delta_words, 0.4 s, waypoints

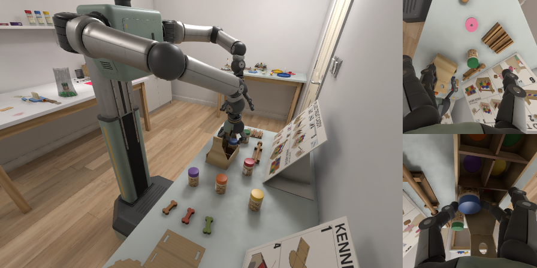R 168 488 755, 11 95 31, -95 1 31, 38, tips 0 -30 145, 23 78 145, 0 26 146, -23 78 145. L 224 397 938, 11 94 -31, 98 -5 20, 126, tips 0 75 145, 23 -102 130, 0 -74 147, -23 -102 129. Base. Camera 566, 1 51 86, 100 -2 0

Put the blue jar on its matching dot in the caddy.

R right 0 tipaway 0 open 2t500499500i500500500m500501500r500500500 L right 0 close 21t500486500i500500500m500515500r500500500 B500500500
